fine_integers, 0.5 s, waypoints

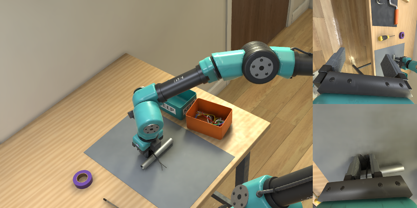R 825 17 820, 18 -13 -98, -56 -83 0, 26. L 546 383 967, 65 8 -76, 60 -67 44, 94. Camera 502 836 1879, 22 -68 -70, -97 -20 -11
82492,1747,82011,29186,-9006,3231,2600,54601,38266,96685,25028,11579,9752,9400

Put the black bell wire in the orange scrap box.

82510,1730,81690,29187,-9016,3258,178,54603,38288,96680,25027,11579,9750,9400
